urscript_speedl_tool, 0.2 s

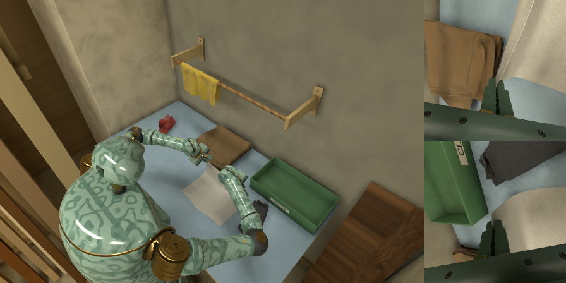R 123 1046 732, 35 87 33, -63 49 -61, 2. L -57 1047 914, 34 87 36, -62 49 -61, 2. Base. Camera 1158, -2 70 71, 100 2 0

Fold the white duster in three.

speedl(in_tool([0.000, -0.012, 0.041, 0.04, -0.01, 0.00]), a=5) # right
rq_move(255) # right
speedl(in_tool([0.000, -0.010, 0.039, 0.01, 0.00, 0.02]), a=5) # left
rq_move(255) # left
set_base([0.000, 0.000, 0.00])
